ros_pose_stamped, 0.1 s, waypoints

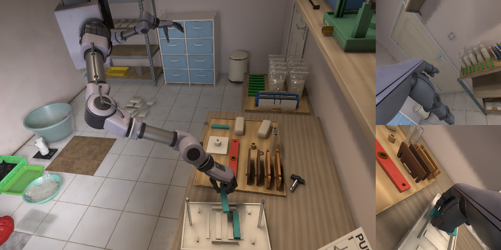R 360 -732 114, -6 -17 -98, 97 -24 -1, 17, tips 15 31 124, 22 63 125, 5 63 125, -12 43 56, -28 40 51. L 499 380 347, 43 0 -90, -90 0 -43, 96, tips 15 12 123, 26 -105 124, 5 -106 125, -16 -106 122, -40 -102 103. Base. Camera 123 -1271 872, 19 77 -61, 95 -30 -8
right_pose: {position: {x: 0.3596, y: -0.7319, z: 0.1140}, orientation: {x: 0.785, y: 0.613, z: -0.076, w: 0.050}}
right_gripper: {position: 0.0166}
right_thumb: {thumb_x: 0.0148, thumb_y: 0.0313, thumb_z: 0.1236}
right_index: {index_x: 0.0219, index_y: 0.0630, index_z: 0.1249}
right_middle: {middle_x: 0.0050, middle_y: 0.0629, middle_z: 0.1250}
right_ring: {ring_x: -0.0118, ring_y: 0.0427, ring_z: 0.0561}
right_little: {little_x: -0.0277, little_y: 0.0400, little_z: 0.0511}
left_pose: {position: {x: 0.4989, y: 0.3799, z: 0.3472}, orientation: {x: -0.689, y: 0.691, z: -0.154, w: 0.155}}
left_gripper: {position: 0.0960}
left_thumb: {thumb_x: 0.0150, thumb_y: 0.0120, thumb_z: 0.1231}
left_index: {index_x: 0.0259, index_y: -0.1054, index_z: 0.1244}
left_middle: {middle_x: 0.0050, middle_y: -0.1062, middle_z: 0.1253}
left_ring: {ring_x: -0.0161, ring_y: -0.1063, ring_z: 0.1217}
left_little: {little_x: -0.0397, little_y: -0.1020, little_z: 0.1032}
base: {forward: 0.0000, left: 0.0000, turn_left: 0.000}

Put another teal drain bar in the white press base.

right_pose: {position: {x: 0.3421, y: -0.7825, z: 0.0774}, orientation: {x: 0.822, y: 0.561, z: -0.079, w: 0.046}}
right_gripper: {position: 0.0025}
right_thumb: {thumb_x: 0.0170, thumb_y: 0.0514, thumb_z: 0.1165}
right_index: {index_x: 0.0209, index_y: 0.0516, index_z: 0.1212}
right_middle: {middle_x: 0.0050, middle_y: 0.0525, middle_z: 0.1204}
right_ring: {ring_x: -0.0116, ring_y: 0.0424, ring_z: 0.0561}
right_little: {little_x: -0.0273, little_y: 0.0393, little_z: 0.0518}
left_pose: {position: {x: 0.4989, y: 0.3800, z: 0.3472}, orientation: {x: -0.690, y: 0.692, z: -0.150, w: 0.150}}
base: {forward: -0.0001, left: -0.0002, turn_left: 0.000}
